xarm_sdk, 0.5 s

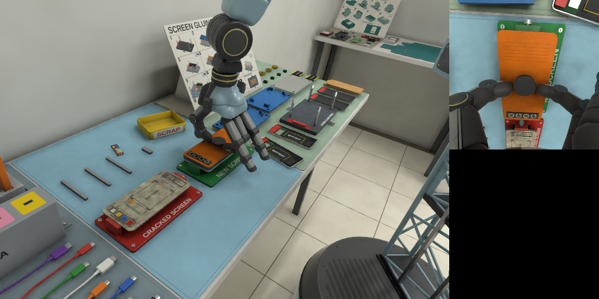R 667 -111 844, 1 -1 -100, -78 63 -1, 39, tips 0 -32 155, 30 124 157, 0 30 157, -30 122 160. Camera 740 554 1285, -12 -82 -56, -99 7 10
arm.set_servo_cartesian([667.5, -110.9, 844.3, -179.5, 0.0, -129.2])
arm.set_gripper_position(218)
arm.move_thumb(0.0, -31.8, 155.3)
arm.move_index(30.3, 123.8, 157.4)
arm.move_middle(0.0, 30.5, 156.7)
arm.move_ring(-30.3, 121.9, 159.5)

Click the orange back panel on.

arm.set_servo_cartesian([666.5, -110.2, 836.9, -179.9, -0.1, -129.1])
arm.set_gripper_position(96)
arm.move_thumb(0.0, -26.3, 155.6)
arm.move_index(30.3, 108.6, 168.7)
arm.move_middle(0.0, 22.3, 156.6)
arm.move_ring(-30.3, 107.6, 170.1)
